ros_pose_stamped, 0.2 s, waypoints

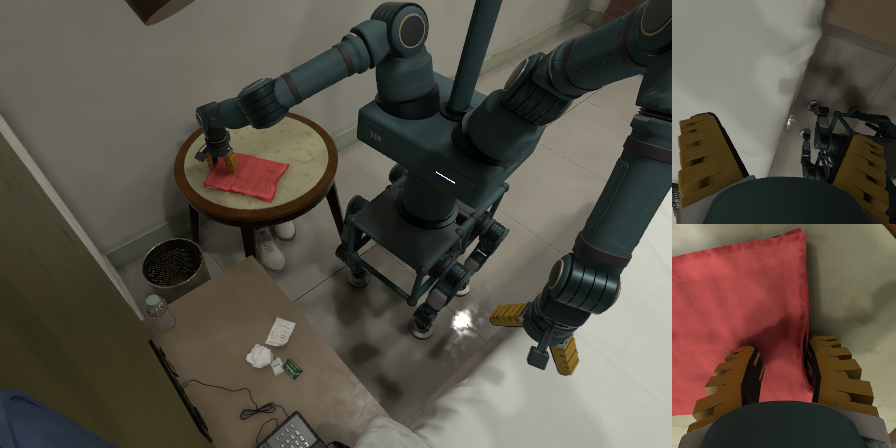R 381 -581 522, 0 0 -100, 46 -89 0, 42. L 420 430 781, 0 0 -100, 0 -100 0, 87. Camera 877 382 1455, -47 -43 -77, -69 72 2
right_pose: {position: {x: 0.3811, y: -0.5807, z: 0.5218}, orientation: {x: 0.972, y: 0.237, z: -0.001, w: 0.001}}
right_gripper: {position: 0.0421}
left_pose: {position: {x: 0.4196, y: 0.4295, z: 0.7813}, orientation: {x: -1.000, y: 0.000, z: 0.000, w: 0.000}}
left_gripper: {position: 0.0870}

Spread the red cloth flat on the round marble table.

right_pose: {position: {x: 0.3816, y: -0.5765, z: 0.5438}, orientation: {x: 0.982, y: 0.190, z: -0.001, w: 0.001}}
right_gripper: {position: 0.0406}
left_pose: {position: {x: 0.4195, y: 0.4297, z: 0.7813}, orientation: {x: -1.000, y: 0.000, z: 0.000, w: 0.000}}
